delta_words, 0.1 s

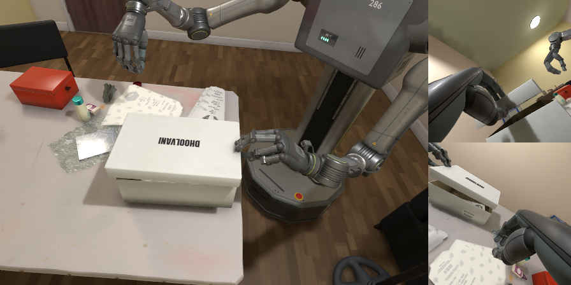R -222 452 742, 3 99 -15, -20 -14 -97, 12, tips 17 41 148, 25 70 149, 5 71 149, -15 71 145, -33 74 130. L 108 478 412, -94 34 4, 34 94 -2, 21, tips 19 -36 148, 28 -75 149, 7 -75 149, -12 -51 67, -26 -50 60. Camera 1367, 5 74 67, 100 -7 0

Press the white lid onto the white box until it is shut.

R right 0 open 1t500500500i500500500m499500500r500501500l500500500 L down 11 away 11 tipaway 0 close 15t502487497i499504499m500507498r500500500l500500500
